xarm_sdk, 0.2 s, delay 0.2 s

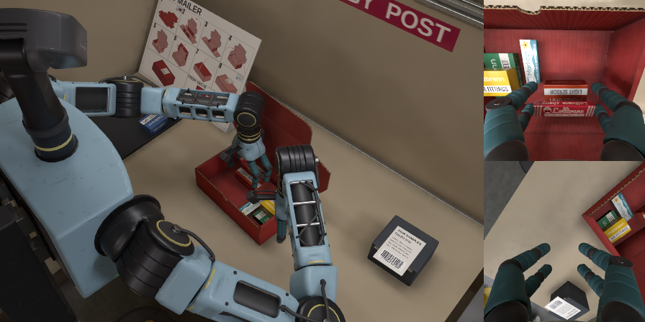R 403 -209 966, 0 0 -100, 65 76 0, 40, tips 18 -28 131, 19 28 131, -19 28 131, -19 -28 131. L 500 31 871, -1 1 -100, 0 100 1, 77, tips 18 47 131, 19 -47 131, -19 -53 130, -19 53 130. Base. Camera -88 -618 1919, 43 49 -76, 75 -66 0
right.set_servo_cartesian([402.5, -209.3, 965.7, -179.9, 0.1, 139.6])
right.set_gripper_position(304)
right.move_thumb(18.4, -27.9, 131.2)
right.move_index(18.6, 28.3, 130.8)
right.move_middle(-18.6, 28.3, 131.0)
right.move_ring(-18.6, -27.8, 131.0)
left.set_servo_cartesian([499.8, 31.3, 871.5, 179.7, -0.5, -179.9])
left.set_gripper_position(585)
left.move_thumb(18.4, 46.5, 131.0)
left.move_index(18.6, -46.6, 131.3)
left.move_middle(-18.6, -53.0, 130.4)
left.move_ring(-18.6, 53.1, 130.4)
base.move(0.0, 0.0, 0.0)

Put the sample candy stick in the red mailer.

right.set_servo_cartesian([402.9, -209.8, 965.5, -179.9, 0.0, 139.6])
right.move_thumb(18.4, -28.6, 131.2)
right.move_index(18.6, 28.4, 130.7)
right.move_middle(-18.6, 28.6, 130.8)
right.move_ring(-18.6, -28.0, 130.9)
left.set_servo_cartesian([499.9, 32.8, 848.0, 180.0, -0.1, -180.0])
left.set_gripper_position(745)
left.move_thumb(18.4, 59.1, 131.0)
left.move_index(18.6, -59.1, 131.3)
left.move_middle(-18.6, -16.0, 131.9)
left.move_ring(-18.6, 15.6, 131.9)
